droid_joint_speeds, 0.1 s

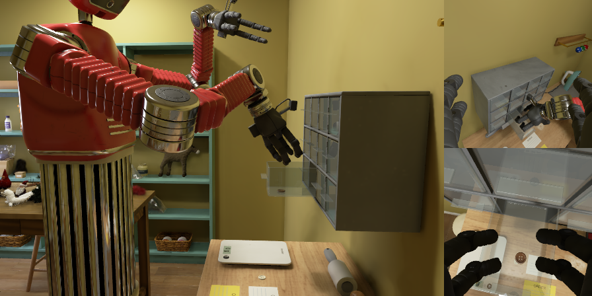R joints 65 26 -67 103 -136 88 -35, 579 -58 336, 50 11 -86, 21 -98 0, 40, tips 18 -28 132, 18 27 131, -18 28 131, -18 -27 131. L joints 73 52 -27 129 -103 71 -53, 476 142 715, 70 -64 -30, -64 -76 14, 126, tips 18 74 147, 18 -74 147, -18 -74 147, -18 74 147. Torso joints 685. Camera 462 -992 492, -7 99 -13, 100 7 0

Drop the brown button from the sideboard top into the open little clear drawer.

[0.00, 0.00, 0.00, 0.00, 0.00, 0.00, 0.00, 0.69, 0.000, 0.011, -0.011, 0.000, 0.000, 0.000, 0.000, 0.000, 0.000, 0.000, 0.000, 0.000, 0.00, 0.00, 0.00, 0.00, 0.00, 0.00, 0.00, 0.00, 0.000, 0.000, 0.000, 0.000, 0.000, 0.000, 0.000, 0.000, 0.000, 0.000, 0.000, 0.000, 0.000]
